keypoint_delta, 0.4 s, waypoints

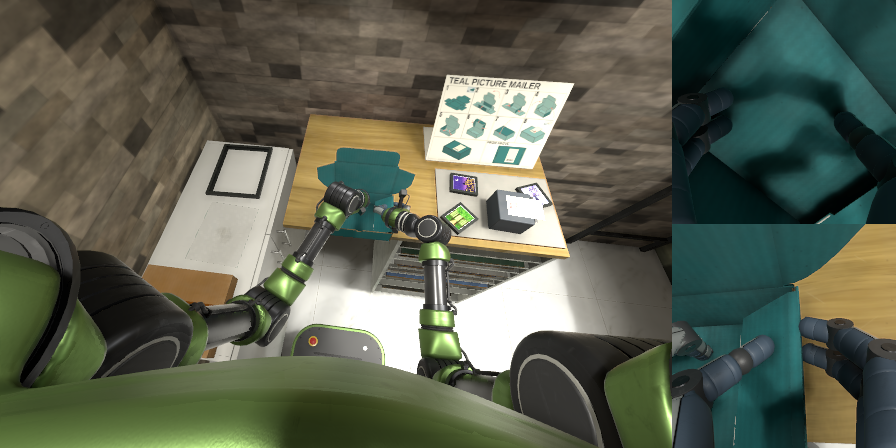R 182 754 455, 1 69 72, 100 6 -7, 19, tips 0 -16 140, 12 19 143, -12 20 143. L 47 796 446, -12 98 15, 83 2 55, 79, tips 0 49 145, 12 -47 147, -12 -48 145. Base. Camera 815, 0 89 46, 100 0 0

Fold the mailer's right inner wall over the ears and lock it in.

R491531497538496505503492505t500503501i500493499m500493499 L499514498493502494500499500t500499501i500500500m500501501 B500500500
